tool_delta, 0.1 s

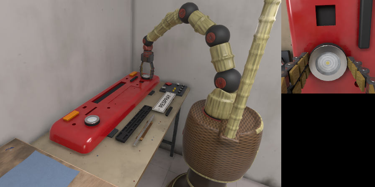R 66 553 1404, 0 100 1, -90 0 43, 76. Base. Camera 1471, 2 46 89, 100 -3 0

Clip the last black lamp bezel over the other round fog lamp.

R501499512500500500491 B500500500
